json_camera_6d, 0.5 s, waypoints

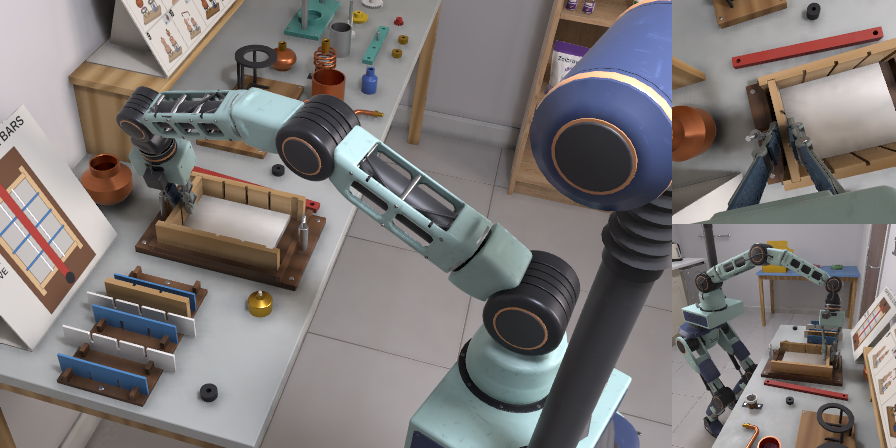R -294 -42 1494, 5 48 88, 96 22 -18, 15. Base. Camera 1807, 6 -74 -67
{"arm": {"position": [-0.294, -0.042, 1.494], "rotation": [0.274, -0.851, 0.449, 0.960, 0.216, -0.176], "gripper": 0.015}, "base": [0.000, 0.000, 0.000]}

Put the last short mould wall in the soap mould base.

{"arm": {"position": [-0.294, -0.050, 1.487], "rotation": [0.273, -0.850, 0.451, 0.960, 0.214, -0.178], "gripper": 0.024}, "base": [0.000, 0.000, 0.000]}
